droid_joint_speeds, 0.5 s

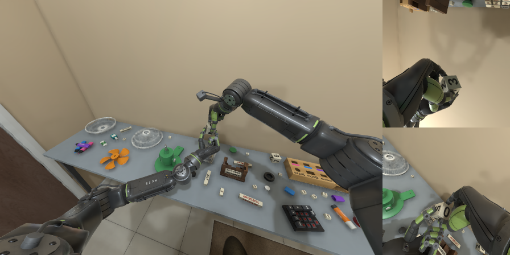R joints 93 8 -77 73 67 -72 48, 579 99 266, -5 10 -99, 94 35 -1, 21, tips 15 21 124, 15 71 125, 7 43 72, -9 40 64, -21 39 57. L joints 31 33 -54 110 -58 -30 -28, 567 98 244, 84 15 53, -33 91 26, 22, tips 15 -21 124, 15 -71 126, 6 -45 63, -10 -42 56, -22 -42 51. Torso joints 395. Base. Head 17 36. Camera 107 49 601, 77 23 -59, 30 -95 1

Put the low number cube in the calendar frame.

[0.01, 0.00, 0.01, -0.01, 0.01, -0.01, -0.01, 0.94, -0.002, 0.005, -0.001, -0.001, -0.002, -0.001, 0.000, 0.000, -0.009, 0.000, 0.000, -0.009, 0.001, 0.002, -0.005, 0.02, 0.01, -0.01, 0.01, 0.04, -0.01, -0.02, 0.67, -0.002, 0.038, 0.004, -0.003, -0.040, 0.005, 0.000, 0.000, 0.004, 0.001, 0.002, 0.003, 0.000, 0.000, 0.000, 0.000, 0.000, 0.000, 0.000, 0.00, 0.00]
